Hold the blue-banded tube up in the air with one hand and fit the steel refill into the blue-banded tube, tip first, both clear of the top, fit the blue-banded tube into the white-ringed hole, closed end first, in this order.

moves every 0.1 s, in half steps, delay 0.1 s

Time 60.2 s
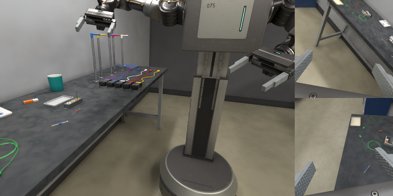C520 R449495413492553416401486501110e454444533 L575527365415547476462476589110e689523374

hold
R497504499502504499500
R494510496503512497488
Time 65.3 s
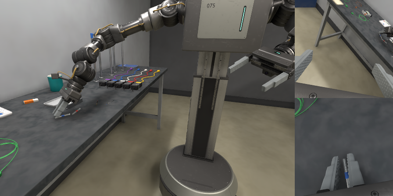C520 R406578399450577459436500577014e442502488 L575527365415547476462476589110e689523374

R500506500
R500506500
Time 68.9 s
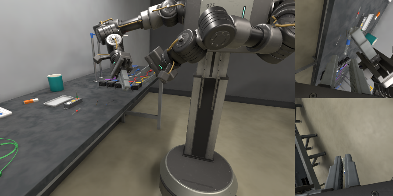C520 R483543388529564429452574548006e440493495 L494536395435556552439421508022e598500375

hold
hold
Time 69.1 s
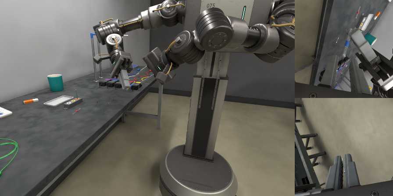C520 R483543388529564429452574548006e440493495 L494536395435555552439421508022e598500375

hold
L493506505
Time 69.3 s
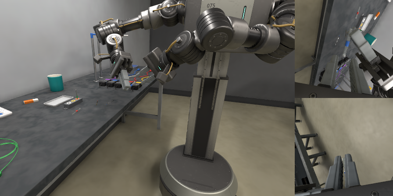C520 R483543388529565429452574548006e440493495 L494536395435555551439421508022e599501375

L487512511500500500492
L479518519
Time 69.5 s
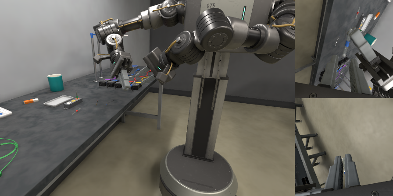C520 R483543388529564429452574548006e440493495 L493537396435555552439421508022e597501376

L475520520
L479516517
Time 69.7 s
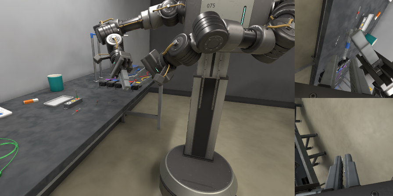C520 R483543388529565429452574548006e440493495 L491539398435555552439421508014e595501379

L486510509
L495504504
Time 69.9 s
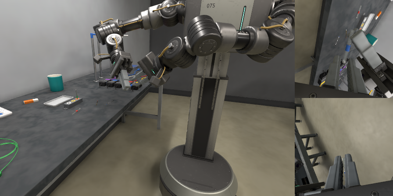C520 R483543388529564429452574548006e440493495 L489541399435555552439421508014e593501380

hold
hold
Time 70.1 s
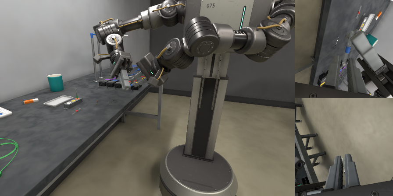C520 R483543388529564429452574548006e440493495 L488541400435555552439421508014e593501380

hold
hold
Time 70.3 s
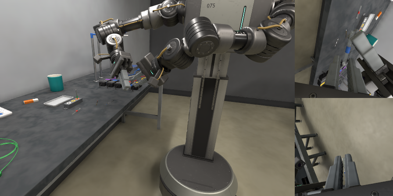C520 R483543388529564429452574548006e440493495 L488541400435555552439421508014e593501380

L500500500500500500486
hold
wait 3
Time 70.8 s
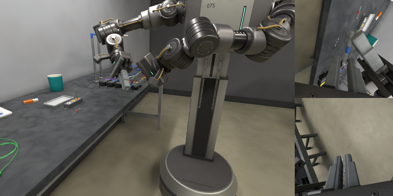C520 R483543388529564429452574548006e440493495 L488541400435555551439421508014e593501380

hold
hold
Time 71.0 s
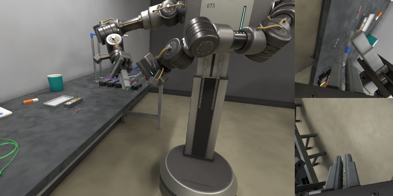C520 R483543388529565429452574548006e440493495 L488541400435555552439421508006e593501380

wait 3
R502498499500500500513
hold
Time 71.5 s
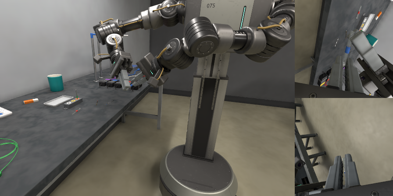C520 R483543388529565429452574548006e440493495 L488541400435555552439421508006e593501380

hold
R500500500
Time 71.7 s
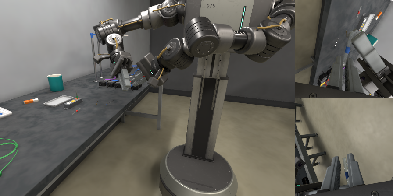C520 R483543388529565429452574548019e440493495 L488541400435555551439421508006e593501380

R498498505
R495492515
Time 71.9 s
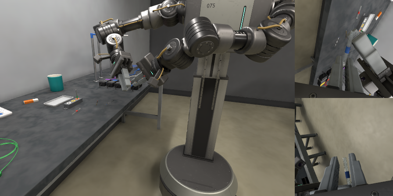C520 R483543388529565429452574548019e440493495 L488541400435555551439421508006e593501380

R486488531500500506500
R473490553500498517503
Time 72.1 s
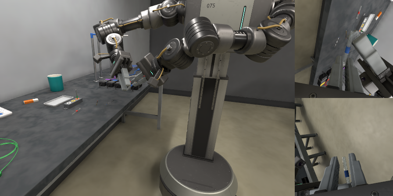C520 R482542390529565429452574548019e440489498 L488541400435555552439421508006e593501380

R459504573501496532507
R453522584503494542500
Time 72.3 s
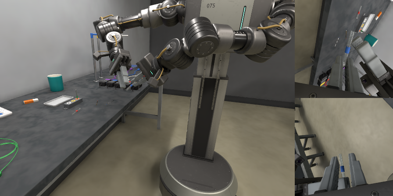C520 R479541396524567430446569548020e439480503 L488541400435555552439421508006e593501380

R446538589505492547503
R443550588505492547500
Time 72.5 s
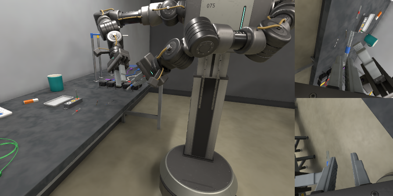C520 R473544405514571431434559547029e439470508 L488541400435555552439421508006e593501380

R443558588503494548505
R443562588502494546500
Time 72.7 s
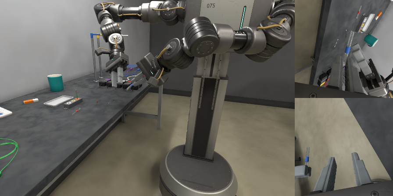C520 R469548412507573432426550546029e440466509 L489541400435555552439421508006e593501380

R445564585503494548500
R445568581504494550500
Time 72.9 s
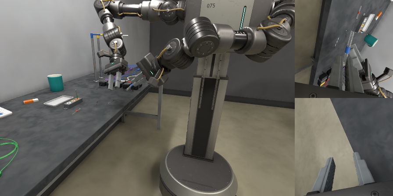C520 R462556423494574433416533544034e440462510 L489541400435555552439421508006e593501380

R450572572502494546500
R461572560502496540500
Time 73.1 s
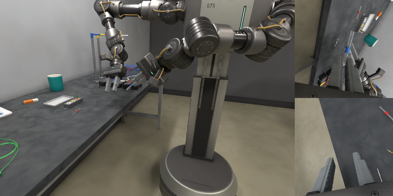C520 R456563431482573434411517543034e440467511 L488541400435555551439421508006e593501380

R471562543501498530503
R485546523500498517500 L502500499
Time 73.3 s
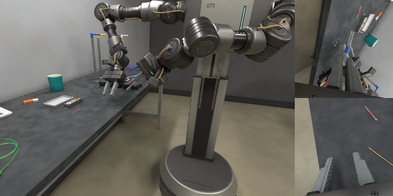C520 R452571438474571434409504541034e441474512 L488541400435555551439421508006e593501380

R495526508
R501512502
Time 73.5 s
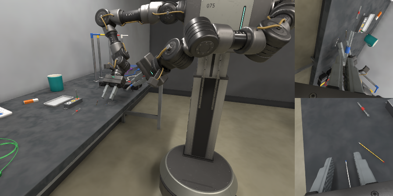C520 R450575440471569434409500540037e441478512 L488541400435556551439421508006e593501380

R502502499
hold
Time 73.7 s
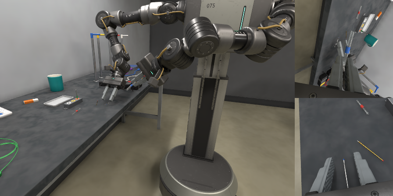C520 R451576440471569434409500540037e441478512 L489541400435555552439421508006e593501380

hold
hold
hold
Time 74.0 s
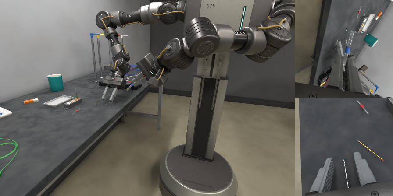C520 R451576440471569434409500541037e441478512 L489541400435555551439421508006e593501380

hold
R500500500500500500489
R499502498
R500506496500502500482
R500508494
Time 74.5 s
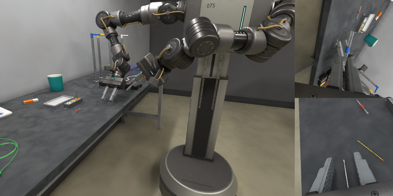C520 R450576439471569434409500541037e441479512 L489541400435555551439421508006e593501380

R500508494500500500475
R498506494
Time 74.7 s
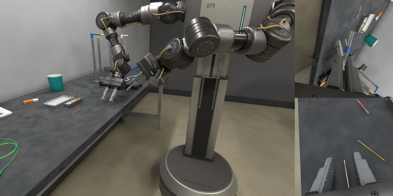C520 R450577439470569434409500541032e441480512 L489541400435555551439421508006e593501380

R498506494500502500485
R498506494
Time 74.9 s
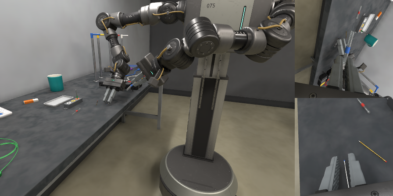C520 R450578438470569434409500541009e441481512 L489541400435555551439421508006e593501380

R500506496
R501504497
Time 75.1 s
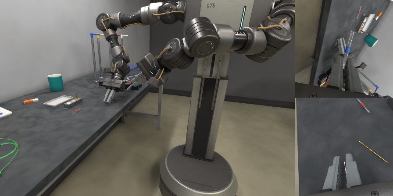C520 R450579438470569434409500542009e441482512 L489541400435555551439421508006e593501380

R500506500
R500506500
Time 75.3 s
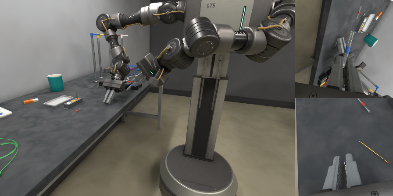C520 R450579437470569434409500542009e441482512 L489541400435555551439421508006e593501380

R500506500
R500500500
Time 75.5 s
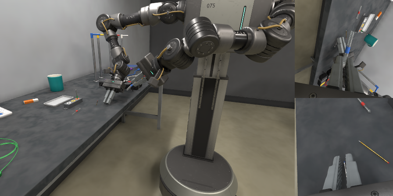C520 R450579437470569434409500542010e442483512 L489541400435555551439421508006e593501380

hold
hold
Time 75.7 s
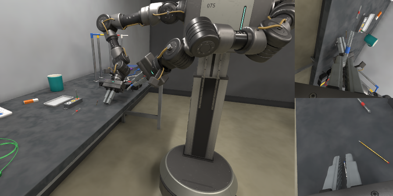C520 R450579437470569434409500542009e441482512 L489541400435555551439421508006e593501380

hold
hold
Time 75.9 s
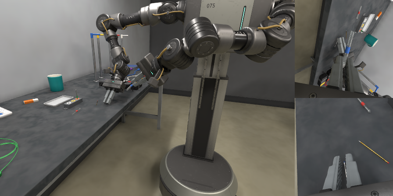C520 R450579437470569434409500542010e441482512 L489541400435555551439421508006e593501380

hold
R500500500500500500491
hold
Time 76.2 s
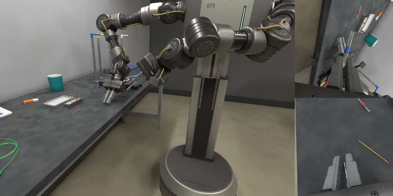C520 R450579437470569434409500542009e441482512 L489541400435555551439421508006e593501380

hold
R502500499
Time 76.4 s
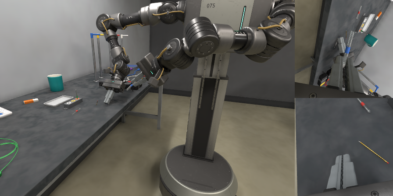C520 R450579437470569434409500542001e441482512 L489541400435555551439421508006e593501380

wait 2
R500498500
R501488497 L500500500496502506500
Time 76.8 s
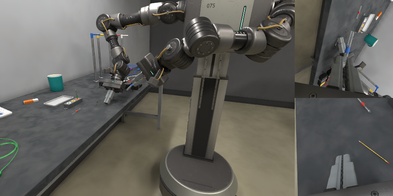C520 R450579437470569434409500542001e441482512 L489541400435555551439421508006e593501380

R502474493497500499500 L499502498490506512500
R507450478490500495500 L501504497481510522500
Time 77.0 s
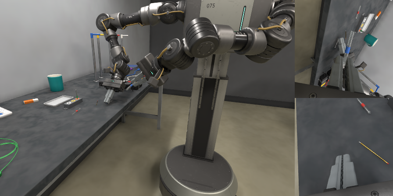C520 R450577437470569434409501542001e441480512 L488541399433555551443419512006e594502380

R510430460479500489500 L502508495475512529500
R516418434470502482500 L504514494470514535500
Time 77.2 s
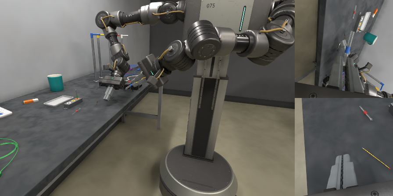C520 R451570433472565429409507542001e441476511 L489542399430552549452415522006e597505379

R519416414462502478500 L503516492469514537500
R520418400459500477500 L503520492471514537500
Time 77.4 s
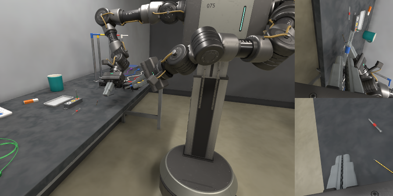C520 R453561424476558422411519541001e440475511 L489544398426548547464413534006e601509378

R522422395459500477500 L503520492470514535500
R524426395460502479500 L502518495470514535500
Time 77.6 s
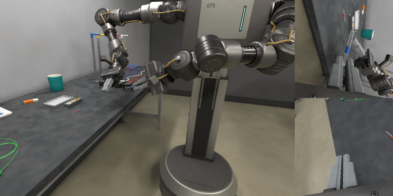C520 R455553413481547414413532537001e440477510 L489546397423544546477413545006e604512377

R525430392460502479500 L502514495472514534500
R527432391460500479500 L502510495478510526500
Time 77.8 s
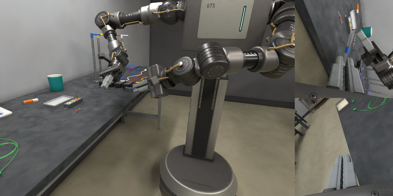C520 R458546402483536408416544533001e441484508 L489547397420539546491417555006e606514377

R530434392460500479500 L502508495485506516500
R532438398459502477500 L502504499493504509500
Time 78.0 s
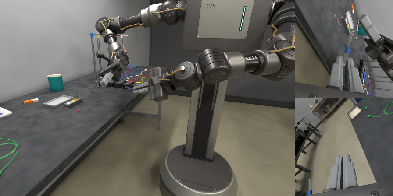C520 R461539391486524404420555526001e442493505 L490548396419537545497420560006e607515377

R535444406459502477500
R537460428465500481500
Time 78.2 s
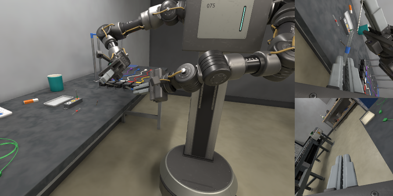C520 R464533381486511402426565518001e444503500 L490549397419536546499420561006e608515377

R537480456475500486500
R530496484486500492500
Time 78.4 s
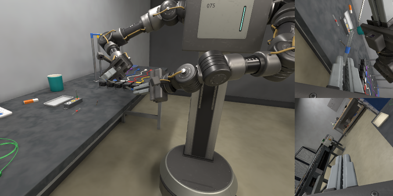C520 R468530375487502401429570511001e447511496 L490549396419536546499420560006e608515377

R520504501
R511506507 L500498500
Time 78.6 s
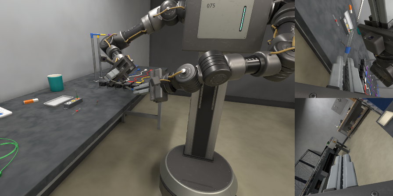C520 R470531375487500401430571509001e448514496 L490549397419536546499420560006e608515377

hold
hold
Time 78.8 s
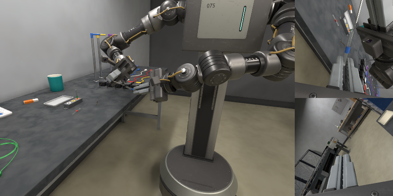C520 R471531376487500401430571509001e449514496 L490548396419536546499420560006e608515377

hold
R503500501
R506502504499500503500
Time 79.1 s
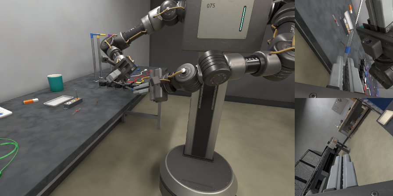C520 R471531376487500401430571509001e449514496 L490548396419536546499420560006e608515377

R507506506
R507506506
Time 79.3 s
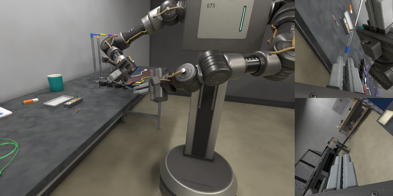C520 R472532376487500401429570509001e449515496 L490548396419536546499420560006e608515377

R507504506
R507504508
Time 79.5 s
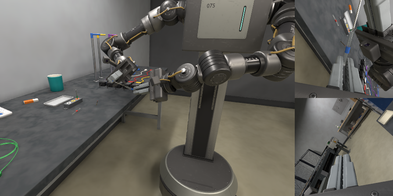C520 R472532377487499401429570509001e449515497 L490548396419536546499420560006e608515377

R507504506
hold
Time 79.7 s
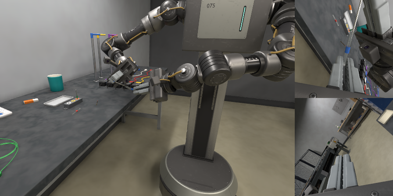C520 R473533378487499401429570509001e450516497 L490548396419536546499420560006e608515377

hold
R500500500
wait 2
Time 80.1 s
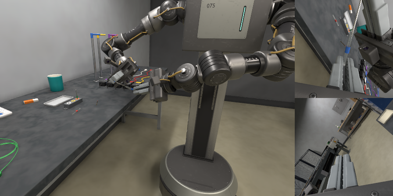C520 R473533378487499401429570509001e450516497 L490548396419536546499420560006e608515377

R504504505
R511508511
R519514521e507508506
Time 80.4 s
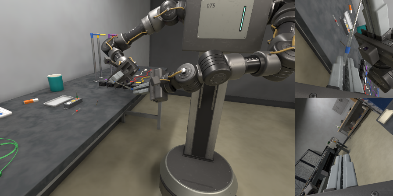C520 R473533378487499401429570509001e450516497 L490548396419536546499420560006e608515377

R525518527e510512509
R525520527e512516510
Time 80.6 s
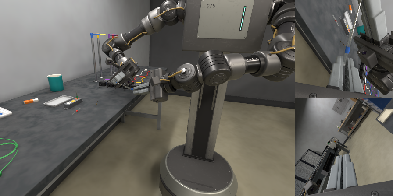C520 R475535381487500401429570509001e451517499 L490548396419536546499420560006e608515377

R522518524500502500500
R515514518
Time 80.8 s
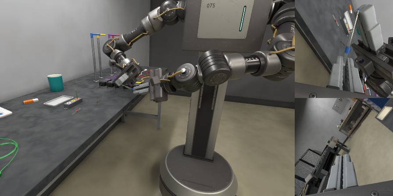C520 R478537384486499401429570509001e452519500 L490548396419536546499420560006e608515377

R511508511
hold
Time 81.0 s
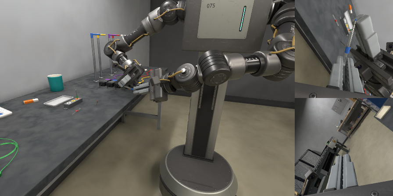C520 R479538385486500401429570510001e453520501 L490548397419536546499420560006e608515377

hold
hold
